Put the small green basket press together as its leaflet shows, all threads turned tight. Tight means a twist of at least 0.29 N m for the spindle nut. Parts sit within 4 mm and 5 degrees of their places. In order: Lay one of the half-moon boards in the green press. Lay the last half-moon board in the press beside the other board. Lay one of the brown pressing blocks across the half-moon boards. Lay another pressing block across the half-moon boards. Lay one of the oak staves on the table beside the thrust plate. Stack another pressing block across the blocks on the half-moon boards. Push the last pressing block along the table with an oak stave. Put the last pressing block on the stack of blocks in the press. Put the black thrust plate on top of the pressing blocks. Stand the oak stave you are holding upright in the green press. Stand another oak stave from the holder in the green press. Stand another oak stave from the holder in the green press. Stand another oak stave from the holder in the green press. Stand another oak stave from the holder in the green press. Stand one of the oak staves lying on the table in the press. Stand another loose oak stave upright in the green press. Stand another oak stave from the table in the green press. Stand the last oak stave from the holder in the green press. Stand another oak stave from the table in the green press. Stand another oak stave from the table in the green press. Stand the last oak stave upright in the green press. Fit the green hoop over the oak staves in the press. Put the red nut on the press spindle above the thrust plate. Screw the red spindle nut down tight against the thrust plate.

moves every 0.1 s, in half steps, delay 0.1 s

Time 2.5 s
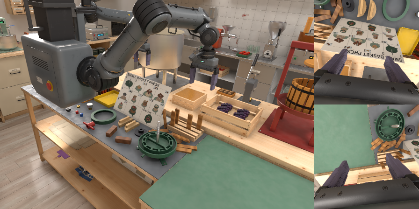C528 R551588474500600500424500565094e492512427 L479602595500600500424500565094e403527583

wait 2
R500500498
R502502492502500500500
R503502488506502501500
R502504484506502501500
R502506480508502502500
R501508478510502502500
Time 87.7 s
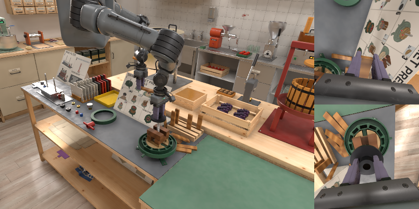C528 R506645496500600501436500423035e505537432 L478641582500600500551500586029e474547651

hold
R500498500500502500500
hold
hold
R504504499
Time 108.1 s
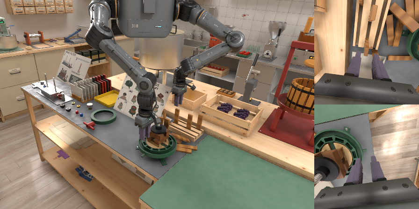C528 R489658468499600500435500424024e436543491 L540660559501600500434500425030e607553553

L500548498
L502526500
hold
hold
L500500500500500502470
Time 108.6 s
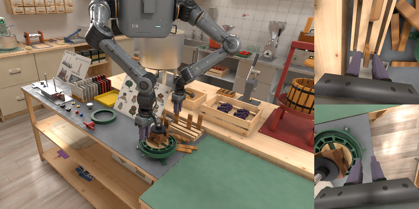C528 R489658468499600500435500424024e436543491 L540671559501600500435500424030e606560556

hold
hold
hold
hold
hold
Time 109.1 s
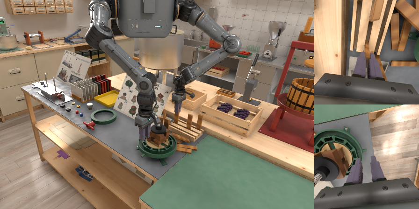C528 R489658468499600500435500424024e436543491 L540671559500600499435499424011e606560557

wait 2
L500480500
L498458500500498500500
L495438493500492498500
L487424487500486498500
L470420469500476500500e479478454
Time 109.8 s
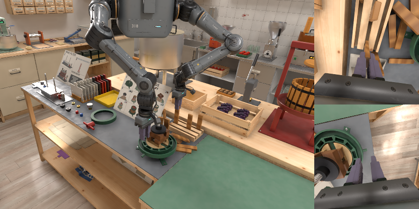C528 R489658469499600500435500424024e436543491 L539660558500600499438500421011e608555555

L455420453500468500500e458478431
L443422442502464500500e441470417
L436426437502460500500e425438397
L435428432500456498500e412410390
L435430432500454498500e414404409
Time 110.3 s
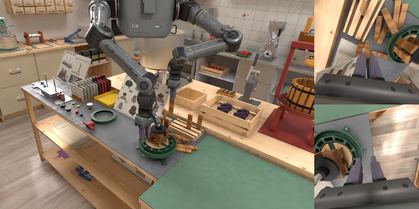C528 R489658469499600500435500424024e436543491 L527640546499600500463499407011e596546537

L433436434502452500500e422416435
L431440431502450500500e427420451
L430446429500450500500e428438463
L430454429500454500500e442478477
L443476442500462502500
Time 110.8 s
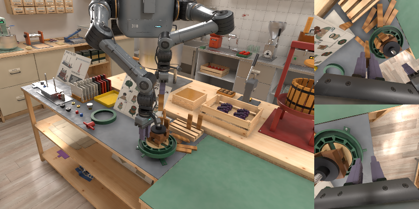C528 R489658468499600500435499424024e436542492 L509623526500600500509500400011e575524519

L460500460500470502500
L477534476498480500500
L490566490498490500500
L498592500
L502608500
